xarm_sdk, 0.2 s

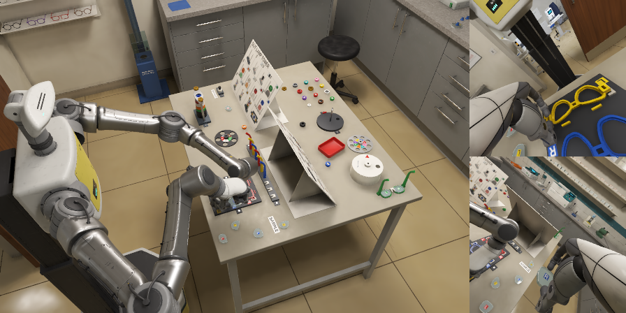R 568 -269 312, 0 0 -100, 99 14 0, 20, tips 15 25 123, 18 74 124, 7 48 73, -11 45 65. L 565 -73 19, -3 -6 -100, 100 9 -4, 0, tips 18 -40 122, 21 -64 123, 7 -49 68, -11 -47 60. Base. Camera 398 -937 1298, 18 65 -74, 94 -33 -7
right.set_servo_cartesian([568.5, -268.6, 311.7, -180.0, -0.2, 97.9])
right.set_gripper_position(162)
right.move_thumb(15.4, 24.9, 122.6)
right.move_index(17.9, 74.0, 123.6)
right.move_middle(7.0, 47.8, 72.9)
right.move_ring(-10.8, 45.0, 65.4)
left.set_servo_cartesian([564.9, -73.5, 19.4, -177.9, 3.3, 95.3])
left.set_gripper_position(3)
left.move_thumb(17.9, -39.7, 121.6)
left.move_index(20.7, -63.6, 122.9)
left.move_middle(7.1, -49.0, 67.9)
left.move_ring(-10.7, -46.7, 60.4)
base.move(0.0, 0.0, 0.0)

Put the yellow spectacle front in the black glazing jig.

right.set_servo_cartesian([568.5, -268.7, 311.7, -179.9, -0.1, 97.9])
right.set_gripper_position(42)
right.move_thumb(14.4, 28.9, 121.5)
right.move_index(17.9, 71.2, 122.6)
right.move_middle(7.0, 47.8, 72.1)
right.move_ring(-10.8, 45.0, 65.5)
left.set_servo_cartesian([565.1, -74.7, 19.1, -177.9, 4.3, 95.2])
left.set_gripper_position(0)
left.move_thumb(21.9, -62.7, 110.6)
left.move_index(23.6, -42.8, 110.2)
left.move_middle(7.1, -49.1, 67.9)
left.move_ring(-10.7, -46.8, 60.4)
